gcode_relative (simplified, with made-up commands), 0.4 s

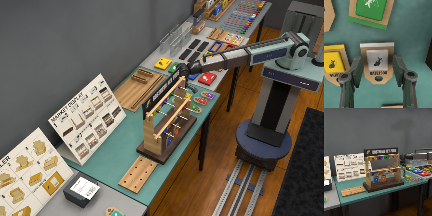R 532 -506 826, 0 0 -100, 100 -5 0, 48. Base. Camera 1893 95 2148, -64 -35 -68, -48 88 0

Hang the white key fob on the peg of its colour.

G91 G1 X-0.1 Y0.1 Z-1.0 A0.0 B0.0 C0.0 S28.2
